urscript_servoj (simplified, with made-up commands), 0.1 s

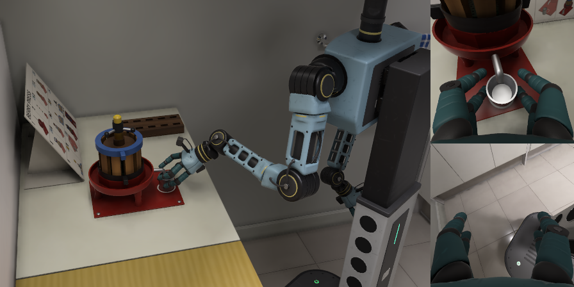R joints 27 14 -125 57 -112 66 133, 44 -235 602, -51 -47 -72, -56 82 -13, 112, tips 19 -66 131, 19 66 131, -19 66 131, -19 -66 131. L joints -14 13 -1 108 -34 -60 152, 465 404 872, 58 58 -57, 70 -71 -1, 49, tips 19 33 131, 19 -33 131, -19 -31 136, -19 30 135. Torso joints 789. Base. Camera -600 1334 1857, 58 -63 -52, -72 -69 3
right: servoj([0.4645, 0.2420, -2.1820, 1.0035, -1.9623, 1.1500, 2.3208])
right: rq_move(0)
right: set_thumb([0.019, -0.066, 0.131])
right: set_index([0.019, 0.066, 0.131])
right: set_middle([-0.019, 0.066, 0.131])
right: set_ring([-0.019, -0.066, 0.131])
left: servoj([-0.2489, 0.2276, -0.0235, 1.8821, -0.5972, -1.0524, 2.6466])
left: rq_move(143)
left: set_thumb([0.019, 0.033, 0.131])
left: set_index([0.019, -0.033, 0.131])
left: set_middle([-0.019, -0.031, 0.136])
left: set_ring([-0.019, 0.030, 0.135])
set_torso([0.789])
set_base([0.000, 0.000, 0.0000])

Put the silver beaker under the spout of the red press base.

right: servoj([0.4645, 0.2418, -2.1817, 1.0028, -1.9617, 1.1502, 2.3197])
left: servoj([-0.2467, 0.2260, -0.0253, 1.8782, -0.5989, -1.0523, 2.6474])
left: rq_move(144)
left: set_thumb([0.019, 0.032, 0.131])
left: set_index([0.019, -0.032, 0.131])
left: set_middle([-0.019, -0.025, 0.135])
left: set_ring([-0.019, 0.024, 0.135])
set_base([0.000, 0.000, -0.0001])
